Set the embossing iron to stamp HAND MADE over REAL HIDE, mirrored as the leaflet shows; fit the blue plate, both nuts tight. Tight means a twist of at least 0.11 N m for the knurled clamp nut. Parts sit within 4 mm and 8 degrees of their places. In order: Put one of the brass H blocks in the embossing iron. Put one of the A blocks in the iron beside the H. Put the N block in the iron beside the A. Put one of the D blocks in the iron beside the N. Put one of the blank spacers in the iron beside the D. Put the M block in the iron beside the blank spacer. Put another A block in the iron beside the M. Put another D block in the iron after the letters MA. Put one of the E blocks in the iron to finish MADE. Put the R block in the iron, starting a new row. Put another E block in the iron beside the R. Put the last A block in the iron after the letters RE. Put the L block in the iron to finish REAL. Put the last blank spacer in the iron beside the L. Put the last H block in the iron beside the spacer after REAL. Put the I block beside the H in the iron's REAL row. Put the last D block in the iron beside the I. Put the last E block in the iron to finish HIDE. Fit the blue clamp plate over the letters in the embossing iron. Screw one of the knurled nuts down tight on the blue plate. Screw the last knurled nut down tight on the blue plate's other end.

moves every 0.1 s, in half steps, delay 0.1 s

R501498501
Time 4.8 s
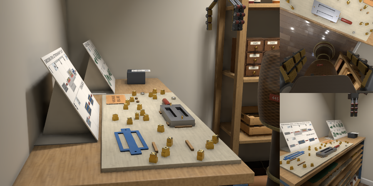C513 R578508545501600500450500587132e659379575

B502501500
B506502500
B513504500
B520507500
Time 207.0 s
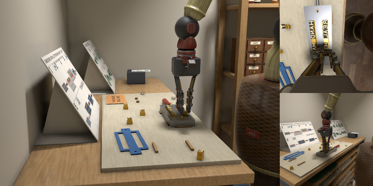C513 R539574511500600500599500512014e594417526

hold
R501496501
hold
hold
hold
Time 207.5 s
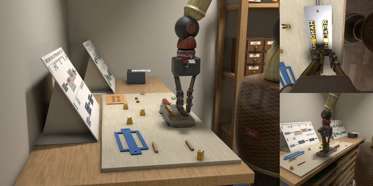C513 R539574511500600500599500512014e594417526

R501498501500500500514
R501498501500500500512
hold
hold
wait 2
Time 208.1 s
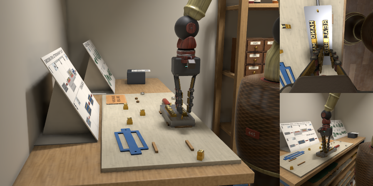C513 R539574511500600500599500512024e594417526

R503494497
R503478481500494500500
R501466460500486500500
R498468428500474500500
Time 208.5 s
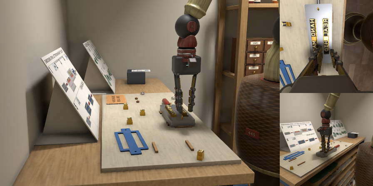C513 R539571509500600500599500515026e595416525

R499480401499466499500
R497490388499462499500
R497494388500462500500
R498496390499460501500
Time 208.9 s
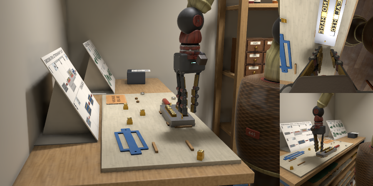C513 R538568488501600501592499538026e596416518

R500496391497460500500
R500496391497462500500
R497496391497462500500
R497496391497462500500
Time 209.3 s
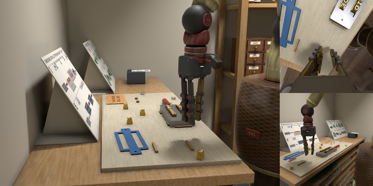C513 R539568465500600501578499562026e595419506

R497496391499462499500
R497500391499460499500
R496508398497462500500
R497520424497472500500
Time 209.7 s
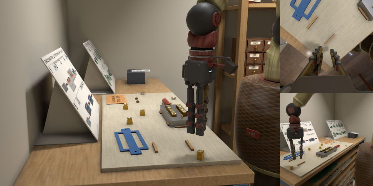C513 R538568442500600502558498582026e593424494

R499526453497484500500
R501518482497492500500
hold
hold
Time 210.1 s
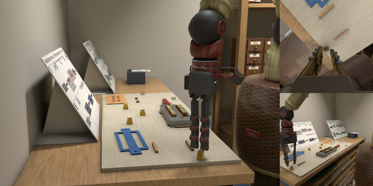C513 R538573432500600501548499588026e590429486

hold
hold
hold
R499498501
hold
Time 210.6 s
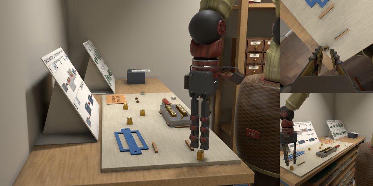C513 R538573433500600501548499588026e590429487

R499496504
hold
hold
R503500503
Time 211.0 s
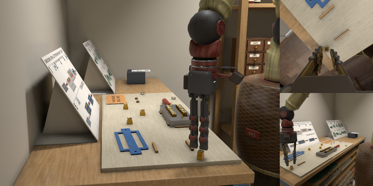C513 R538573433500600500548499588026e590429487

R502512504
R502524504499502499500
R500524503
R500516503499500501485
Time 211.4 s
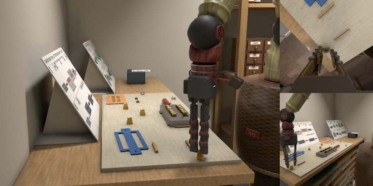C513 R538576433501600500549499587026e589431486

hold
R502498504
hold
hold
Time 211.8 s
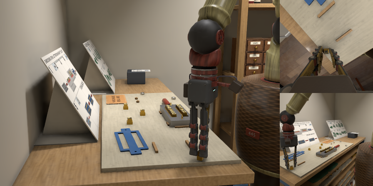C513 R538578433500600500549500587025e589432485

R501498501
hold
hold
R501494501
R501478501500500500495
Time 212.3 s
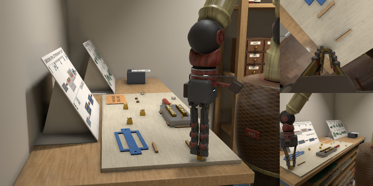C513 R538578433500600500549500587014e589432485

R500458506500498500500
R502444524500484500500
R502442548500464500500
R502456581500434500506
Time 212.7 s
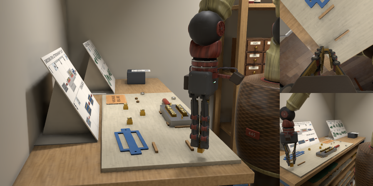C513 R538572435500600500545500589015e591428488

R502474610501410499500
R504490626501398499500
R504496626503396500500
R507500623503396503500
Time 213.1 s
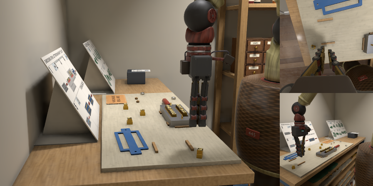C513 R538565455501600499488501599011e595420501

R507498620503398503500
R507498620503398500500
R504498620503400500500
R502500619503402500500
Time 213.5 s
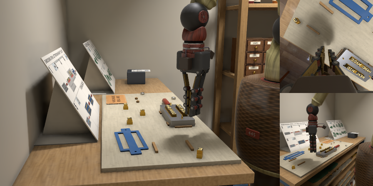C513 R539566480500600499424501564011e597416514

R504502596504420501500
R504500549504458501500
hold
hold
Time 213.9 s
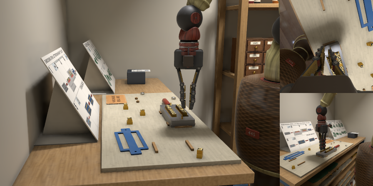C513 R539566498501600499401501516011e599414522

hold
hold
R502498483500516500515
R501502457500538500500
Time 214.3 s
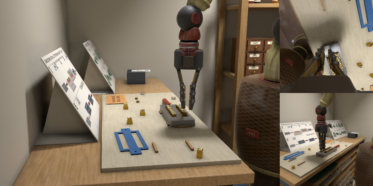C513 R539566498500600500401500516011e599414521

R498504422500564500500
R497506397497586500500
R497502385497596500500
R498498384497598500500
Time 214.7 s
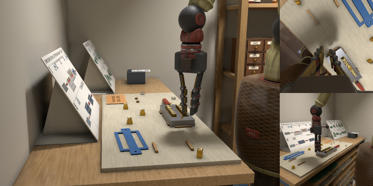C513 R539567483500600501417500555021e596416514

R498496381497600500500
R499496380497602500500
R498500378497604500500
R495504381497602500500
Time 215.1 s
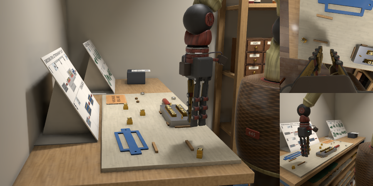C513 R539568458500600501474499597026e594421501

R497516405497582500500
R497526438497556500500
R500520473497530500500
R498504493
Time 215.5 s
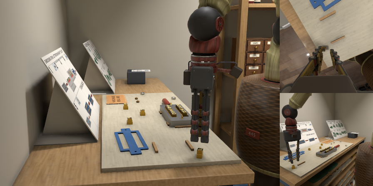C513 R538571438500600502533498595026e591428489

R500496503
R502496504
hold
hold
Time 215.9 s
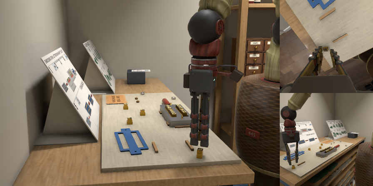C513 R538572436500600501537499593026e591428488

R500514500497498500500
R499526499
R500528500499498499500
R500516500499498499485
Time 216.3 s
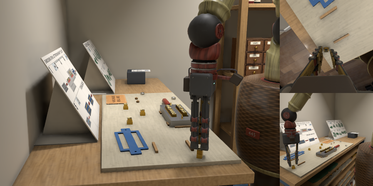C513 R538576436500600500536500593026e589430487

R500506503
R502500504
hold
hold
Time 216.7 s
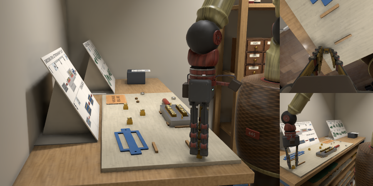C513 R538578436501600499535500594026e588432487

hold
hold
hold
R500492503
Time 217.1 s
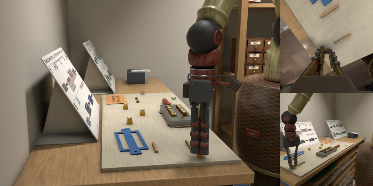C513 R538578436501600499535500594014e588432487

R500476503500500500495
R500458506500498500500
R502444521500484500500
R505444545500466500500
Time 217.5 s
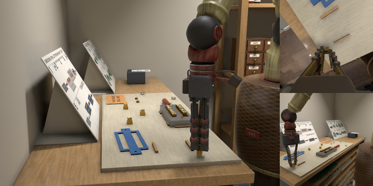C513 R538575436501600499535500594014e590429488

R503458579501440501500
R503474606501416501500
R504490620501404501500
R505496622501402501500
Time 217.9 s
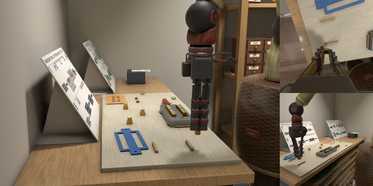C513 R538566450500600499495501600014e594421499

R505498622503402500500
R505498622503402500500
R504498620501402501500
R505498622503402503500
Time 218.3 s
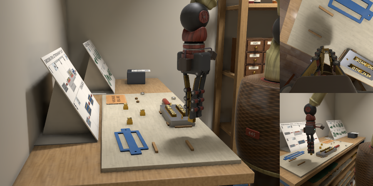C513 R539566475501600499431502572014e597417512

R505500622503402503500
R505504616504406501500
R504510590503428500500
R502512557503452500500
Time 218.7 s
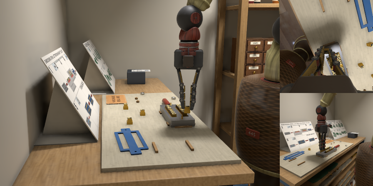C513 R539566500501600498401501510014e599414523

R503508527503476500500
hold
R501498501501500501500
hold
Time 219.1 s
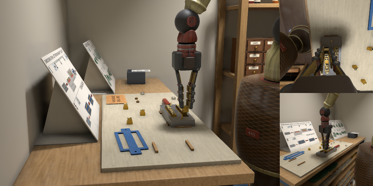C513 R539569508501600499401501488014e598415525

hold
R501498501
R503502500
R504506501
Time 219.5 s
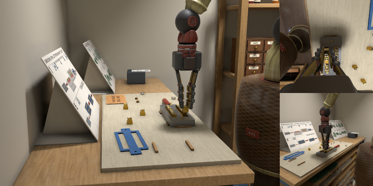C513 R539569508501600500401501488014e598415525

R503508503
R502508504
R500508503
R501508501
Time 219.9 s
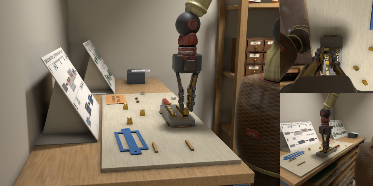C513 R539571508501600500401501488014e596416525

R501508501
R501508501
R501508501
R501508501
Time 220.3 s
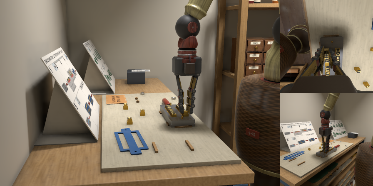C513 R539573508501600500401501488014e595417524

hold
hold
R501496501
hold
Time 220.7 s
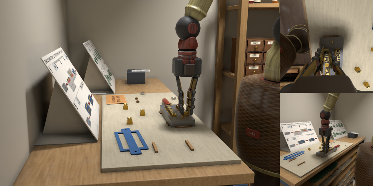C513 R539574508501600500401501488014e594417524

hold
R501498501
R501498501500500500515
R501498501500500500512
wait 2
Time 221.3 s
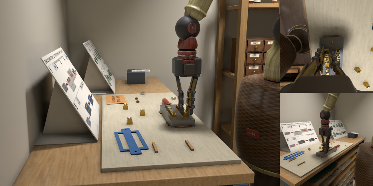C513 R539574508501600500401501488014e594417524

hold
hold
R501496501500500500540
R491484492500500500540
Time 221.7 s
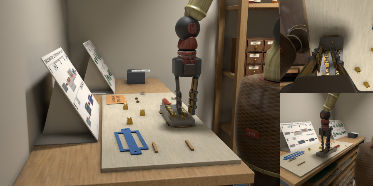C513 R539574508501600500401501488028e594417524

R474470478501498501540
R446466456501498501540
R421474433500496500540
R406486419499496499540
